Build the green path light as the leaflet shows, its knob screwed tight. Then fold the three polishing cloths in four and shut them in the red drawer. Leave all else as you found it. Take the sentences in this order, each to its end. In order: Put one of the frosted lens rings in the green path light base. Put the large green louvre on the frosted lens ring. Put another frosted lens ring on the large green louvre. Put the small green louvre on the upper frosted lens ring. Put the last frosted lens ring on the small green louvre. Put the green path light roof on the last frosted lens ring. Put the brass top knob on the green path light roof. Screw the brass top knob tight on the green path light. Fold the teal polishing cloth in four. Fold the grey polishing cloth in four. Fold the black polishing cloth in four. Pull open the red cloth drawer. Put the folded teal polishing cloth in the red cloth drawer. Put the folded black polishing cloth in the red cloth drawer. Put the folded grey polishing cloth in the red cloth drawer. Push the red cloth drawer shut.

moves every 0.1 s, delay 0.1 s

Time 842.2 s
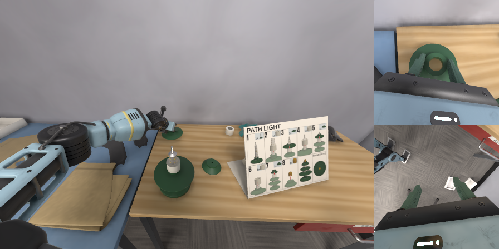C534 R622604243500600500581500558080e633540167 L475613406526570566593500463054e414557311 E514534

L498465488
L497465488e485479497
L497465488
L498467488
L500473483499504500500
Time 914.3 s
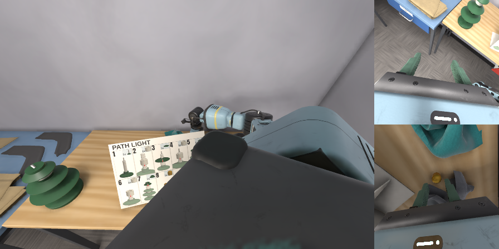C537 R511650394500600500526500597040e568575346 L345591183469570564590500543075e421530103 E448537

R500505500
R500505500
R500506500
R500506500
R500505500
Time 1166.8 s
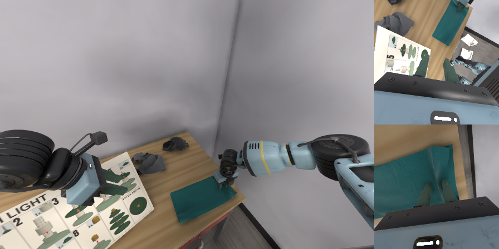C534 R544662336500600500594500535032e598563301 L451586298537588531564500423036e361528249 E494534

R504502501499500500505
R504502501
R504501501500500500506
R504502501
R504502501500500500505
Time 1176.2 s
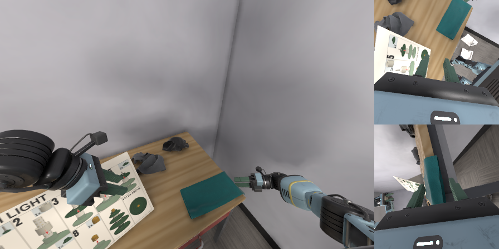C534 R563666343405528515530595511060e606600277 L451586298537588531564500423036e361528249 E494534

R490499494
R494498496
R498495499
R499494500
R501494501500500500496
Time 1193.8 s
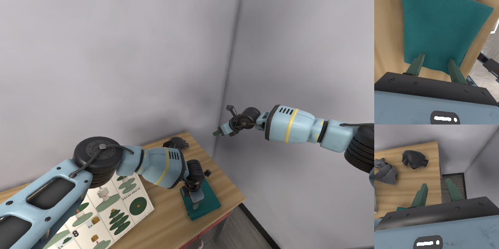C534 R540608384462576553581500558046e608551296 L504659319500600500537500407060e442563298 E494534

L500504500
L500505500
L500505500
L500504500
L500504500500500499500
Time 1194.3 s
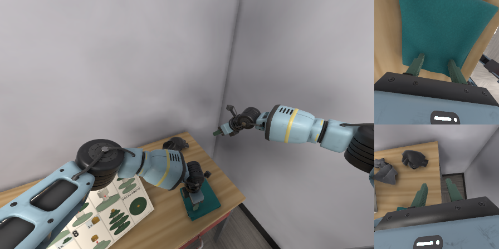C534 R540608384462576553581500558046e608551296 L504661319500600500537500407060e443564298 E494534

L500504500
L500500500500500500500
hold
hold
hold
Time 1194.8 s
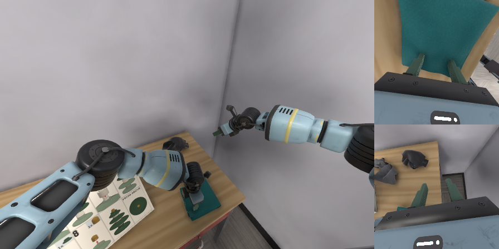C534 R540608384462576553581500558046e608551296 L504661319500600500537500407060e443564298 E494534

hold
hold
L499500500
L496500497
L493501495
L492501493500499500500
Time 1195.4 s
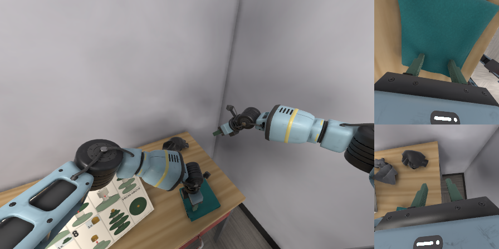C534 R540608384462576553581500558046e608551296 L503661318500600500537500407060e441564298 E494534

L492501492
L492501493
L491501493
L491501493499499500500
L491501492
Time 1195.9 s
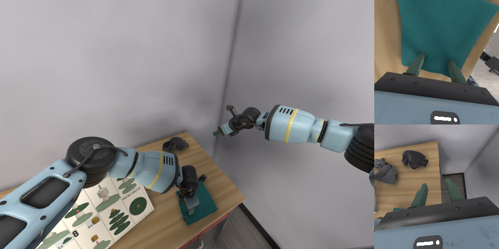C534 R540608384462576553581500558046e608551296 L499661314500600500539500408060e437562299 E494534

L491501492500499500500
L492501493
L492501493
L491501493
L491501493500499500500
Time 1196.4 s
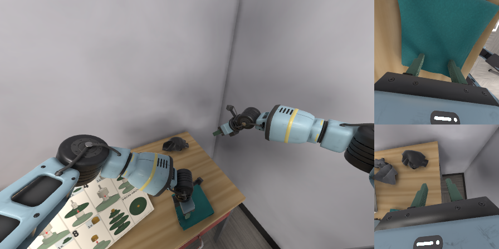C534 R540608384462576553581500558046e608551296 L494661310500600500539500408060e432561299 E494534

L491501492
L491501492499499500500
L492501493
L492501493
L491501492500499500500
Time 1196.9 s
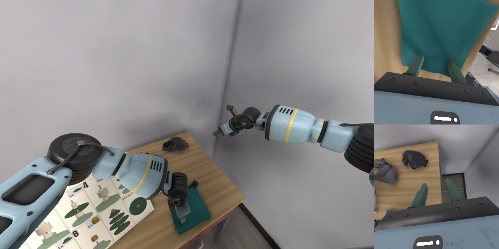C534 R540608384462576553581500558046e608551296 L490661306501600500541500409060e428559299 E494534

L492501492
L492501493
L491501493
L491501493500499500500
L491501493
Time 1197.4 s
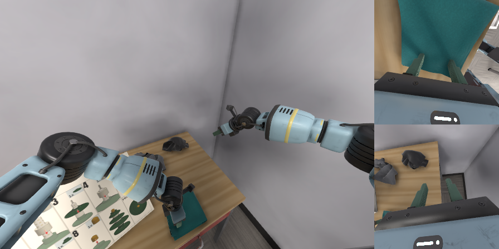C534 R540608384462576553581500558046e608551296 L485661303501600500542500409060e424558298 E494534

L492501493499499501500
L495501495
hold
L500501500500500500500
L500501500
hold
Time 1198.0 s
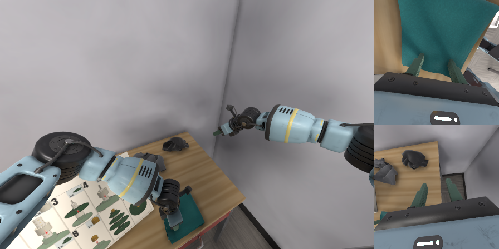C534 R540608384462576553581500558046e608551296 L483661301500600500542500409060e422558298 E494534

L499501499
L496501496
L493501493
L491501491500499500500
L490501491
L490501491
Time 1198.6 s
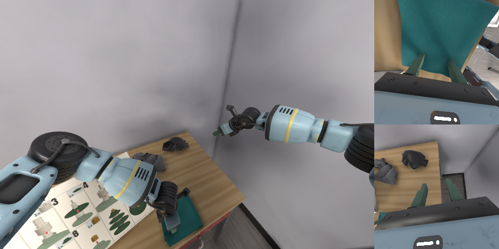C534 R540608384462576553581500558046e608551296 L480661298500600500543500410060e419558298 E494534

L491501491499499500500
L491501490
L491501491500499500500
L490501491
L490501491
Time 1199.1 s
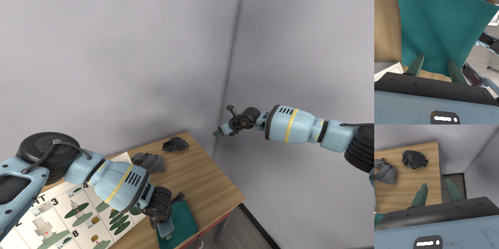C534 R540608384462576553581500558046e608551296 L475661293501600500544500410060e415557297 E494534

L490501490
L491501490500499500500
L491501491
L491501491499499500500
L491501491
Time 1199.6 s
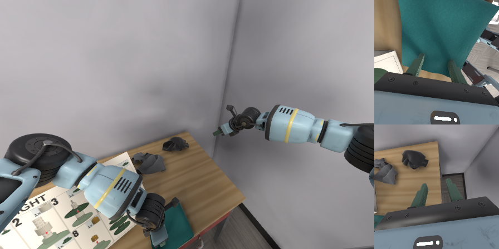C534 R540608384462576553581500558046e608551296 L470661288501600500545500411060e410557295 E494534

L491501491
L490501490500499500500
L490501490
L491501491
L491501491499499501500
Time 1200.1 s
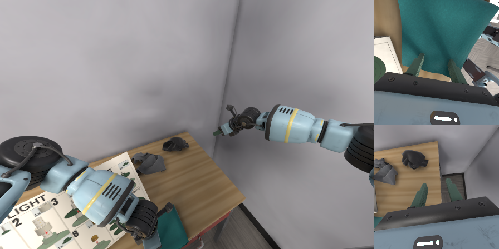C534 R540608384462576553581500558046e608551296 L465661283501600500547500411060e405558294 E494534

L490501491
L489501492500500500500
L489501492
L489501492
L489501492
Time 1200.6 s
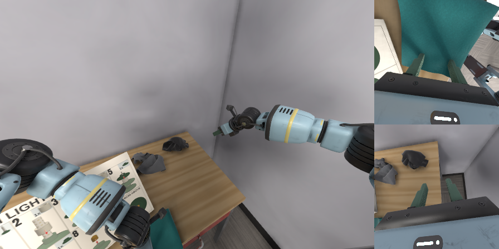C534 R540608384462576553581500558046e608551296 L460661279500600500547500412060e400558291 E494534

L489501492
L489501491
L489501491
L489501492
L489501492
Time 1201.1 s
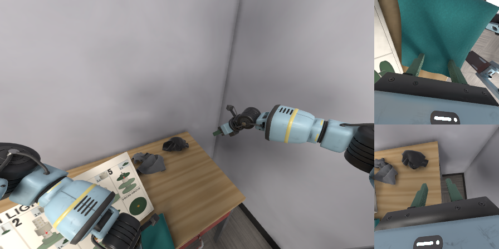C534 R540608384462576553581500558046e608551296 L454661274500600500547500412060e394559288 E494534

L489501492
L489501492
L489501492
L488501492
L488501492
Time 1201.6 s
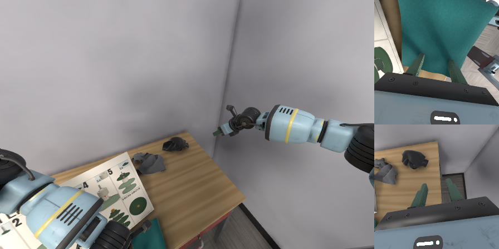C534 R540608384462576553581500558046e608551296 L448662270500600500547500412060e388559284 E494534

L489501492
L489501492
L489501493
L493501496
hold
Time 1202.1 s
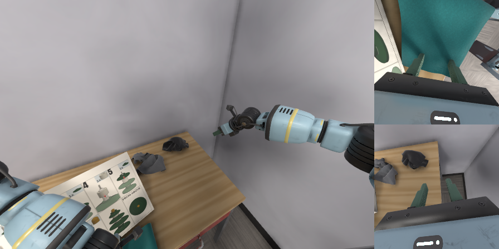C534 R540608384462576553581500558046e608551296 L442662266500600500547500412060e383559281 E494534

hold
L500501500
L500500500500500500496
R497501499 L500494501e495499496
R494503497 L501488501500500500493e490500491
R492504497 L502485501e488501489
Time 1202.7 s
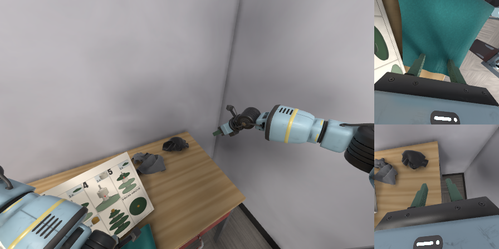C534 R539608383462576553581500558046e608551296 L442660266500600500547500412052e380559279 E494534

R492504497500499500500 L502485501e489501489
R492505497 L502485501e489502490
R491504497 L503484503500499499496e490502490
R485508494 L507480510501498497500e489502488
R478509493 L511474519503498496500e491495491
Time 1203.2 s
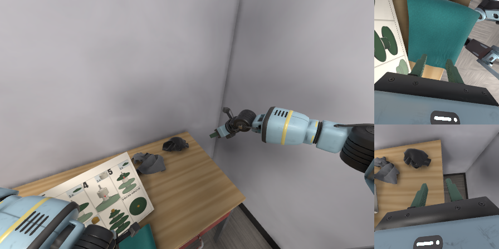C534 R534611381462576552581500559046e606552297 L443651267501600500548500412048e374559272 E494534

R473511492 L513472521503497495500
R473512492 L514472522503497494496
R474512491 L514472522504498494500
R474511491501500501500 L514471522504498495500
R474512491 L514471522503497495500e502482503
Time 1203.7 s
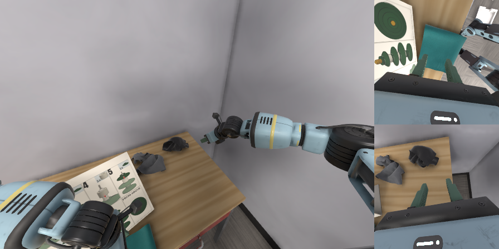C534 R520617377462576553581500559046e599555301 L451635279511599507552500415044e373552272 E494534

R474512492 L514471523503497494496e502482502
R474511492 L514471523504497494500e501484501
R473512491 L512471522504497494500e500486499
R469514491501500500500 L507466521506496493500e493486490
R467519490 L501461521508495491500e485486480
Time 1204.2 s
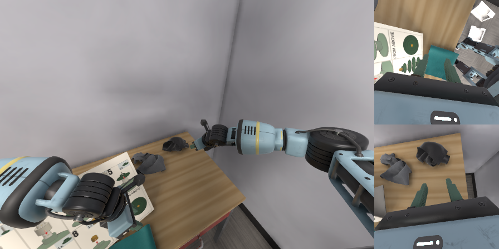C534 R505623372461575553581500559046e589561305 L458619291521597515557500418040e372543271 E494534

R465520489 L498459520508495490500e482487476
R465522489 L497459520508495490500e484490477
R464520490 L497458521509495490500e486491477
R465521490 L498459521509495490500e488492479
R465520489 L498458521509495490500e490493481
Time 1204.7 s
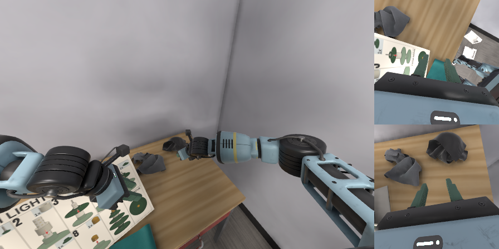C534 R486635367461575553581500559046e573570308 L457596303536588532565501424040e364537259 E494534

R466522489 L497458521508495490500e491495483
R465520490 L497457521508495490500e493494485
R467519490 L497461519508495491500
R480511493 L498476512506497494500
R494503498 L500492504
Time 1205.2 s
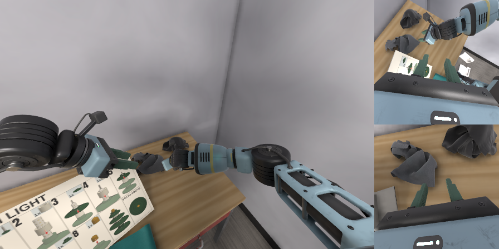C534 R468645361461575553581500559046e557578306 L455574313547574548572500430040e361535251 E494534

hold
hold
hold
hold
hold
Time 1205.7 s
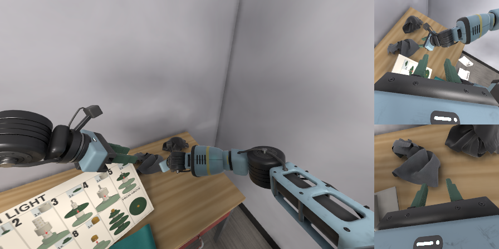C534 R467645361461575554581500559046e557578306 L455573314547573549572500431040e361535251 E494534

L500501500
hold
hold
hold
R496508501500500500497
R493516502
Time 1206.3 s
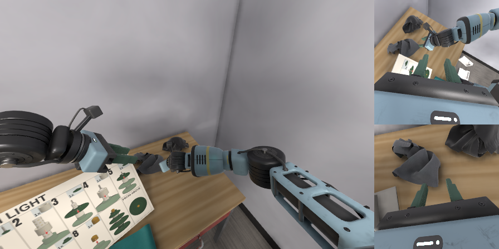C534 R467646361461575554581500559046e556579306 L455573314547573549572500431040e361535251 E494534

R491519502
R492518503
R492518503
R492517503
R495510501
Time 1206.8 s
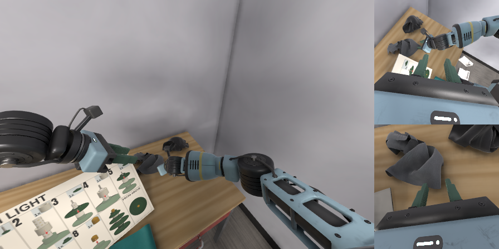C534 R463656363461575553581500559043e547584302 L455573314547573549572500431040e361535251 E494534

R498503500
hold
hold
hold
R500502500
R501504500
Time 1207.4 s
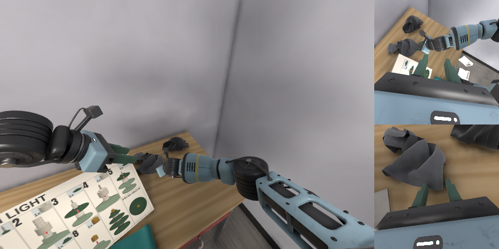C534 R462658363461575554581500559043e546585302 L455573314547573549572500431040e361535251 E494534

R500504500
R500503500e497498501
R500504500
R501504500
R501504500499500500500
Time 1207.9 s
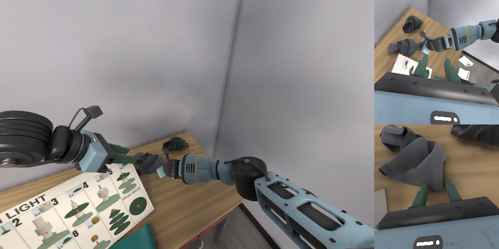C534 R462660363461575554581500559043e545585301 L455573314547573549572500431040e361535251 E494534

R500504500
R500504500
R500504500
R500500500
hold
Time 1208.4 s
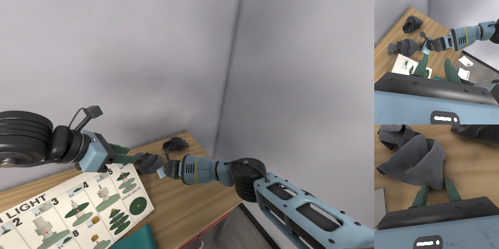C534 R462661363461575553581501559043e545586301 L455573314547573549572500431040e360535252 E494534

hold
hold
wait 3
R500501501
R500502501
hold
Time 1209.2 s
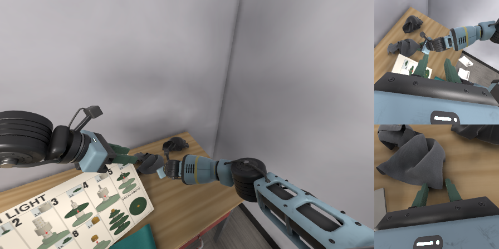C534 R462661363461575553581501559043e545586301 L455573314547573549572500431040e361535251 E494534

R500503500500500500488
hold
hold
hold
R501502501500500499490
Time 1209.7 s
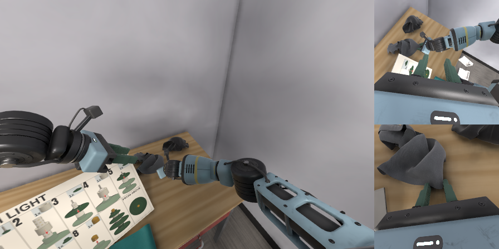C534 R461661363461575553581501559032e545586301 L455573314547573549572500431040e361535252 E494534

hold
R502503502500500499497
hold
R502502502500501500490
hold
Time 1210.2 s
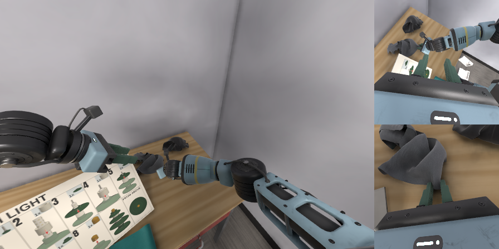C534 R461661363460575553580501559013e545586301 L455573314547573549572500431040e361535252 E494534

R502503502
hold
R502503502500500499495
R502503502500500499495
hold
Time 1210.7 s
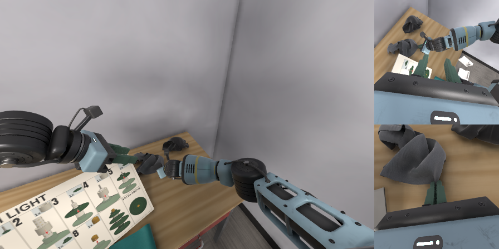C534 R462661363461575553581501559003e545586301 L455573314547573549572500431040e360535251 E494534

hold
R500502501
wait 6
R500503501
hold
R500502501500500500495
hold
R500503501
hold
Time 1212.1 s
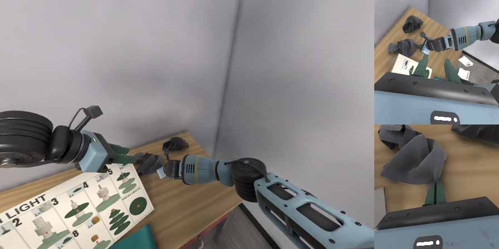C534 R462661363461575553581501559002e545586301 L455573314547573549572500431040e360535251 E494534

hold
R500502501
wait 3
R500495501
R500488501
R500482501
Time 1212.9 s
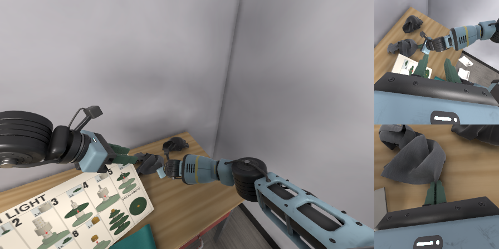C534 R462658363461575553581500559002e546585302 L455573313547573549572500431040e361535251 E494534

R501481500
R504472501501499500500
R509462503501498501500
R511456505501498502500e524474512
R511456505501498501500e523472510
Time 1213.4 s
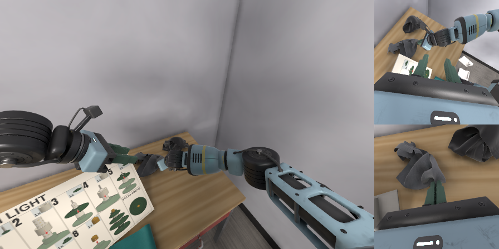C534 R465641364459574553579501561002e556575307 L455573314547573549572500430040e361535251 E494534

R511457504502497501500e521474508
R511457504502497501500e521475506
R511456505502498501500e520475505
R510456505501498501500e518475503
R510456505501497502500e518475502
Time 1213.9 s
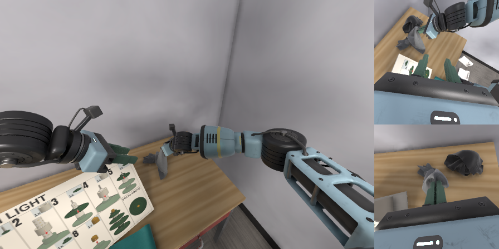C534 R471617367455571554577500564002e567561310 L455573313547573549572500431040e361535251 E494534

R511456504502497502500e518475500
R512460501502496502500
R512460499503495503500
R512462498503494503500
R512461499503494503500
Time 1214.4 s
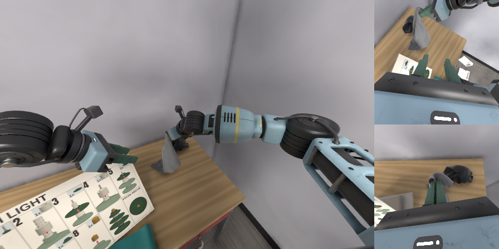C534 R478594367447566553571500570002e578550309 L455573314547573549572500431040e361535251 E494534

R512461499502494503500e520481495
R511462498503495503500e519482494
R511462497503495503500e519484494
R512461498503494504500e518486493
R513462499502494504500
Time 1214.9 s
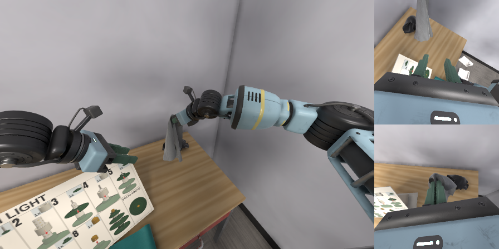C534 R484573366438560551564500577002e589541306 L455573313547573549572500431040e361535251 E494534

R512460498503494504500
R512463498503495503500
R512462497503495503500
R511461495502495503500
R509461493502495504500
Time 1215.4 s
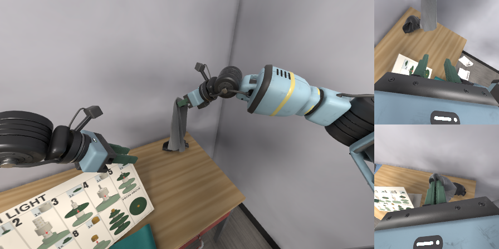C534 R491551365430553547556500583002e596536302 L455573314547573549572500431040e361535251 E494534

R509461492502495504500e510490493
R509461491502495504500e509489493
R509461491502496504500
R508462492502496504500
R509462492502495504500
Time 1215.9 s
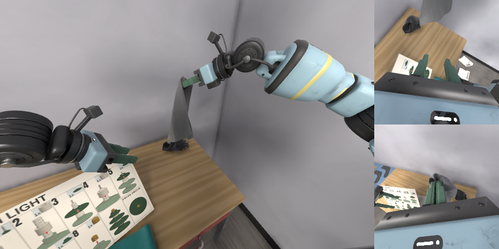C534 R496530360422546543549500587002e601531298 L455573314547573549572500431040e361535251 E494534

R509461492502495504500
R509461491502496504500
R509461491502496504500
R509461491502495504500
R508464492502495503500
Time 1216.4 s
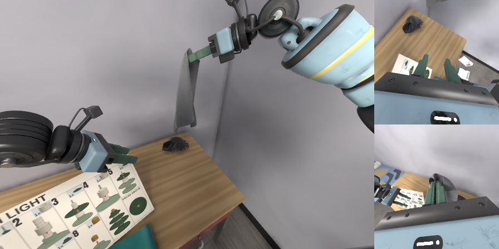C534 R501508355416538538541500591002e602527296 L455573314547573549572500431040e361535251 E494534

R504478495
R501493498
R500500500500500501500
hold
hold
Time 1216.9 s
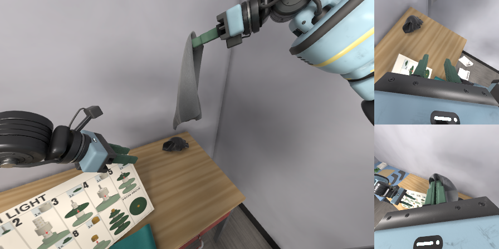C534 R502503354414536536539500592002e602526296 L455573314547573549572500431040e361535251 E494534

hold
hold
hold
hold
hold
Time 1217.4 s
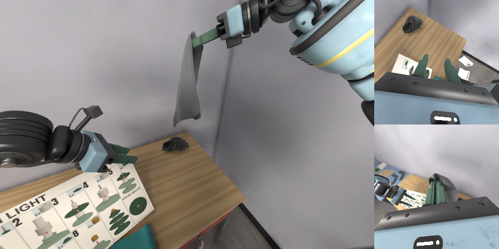C534 R502503354414536536539500592002e602526296 L455573314547573549572500431040e361535251 E494534

hold
L500499500
hold
hold
hold
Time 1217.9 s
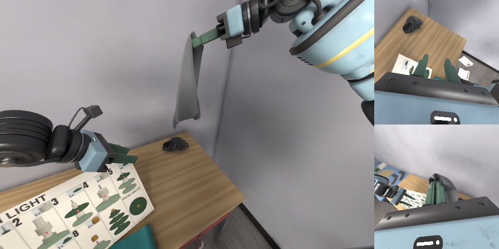C534 R502503354414536536539500592002e602526296 L455573314547573549572500431040e361535251 E494534

hold
hold
hold
hold
hold
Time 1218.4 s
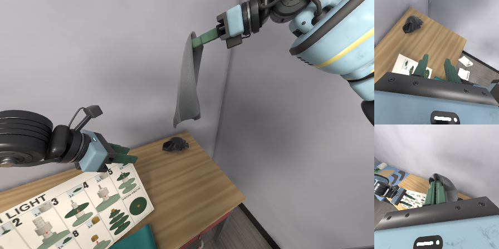C534 R502503354414536536539500592002e602526296 L455573314547573549572500431040e361535251 E494534

hold
hold
hold
hold
hold
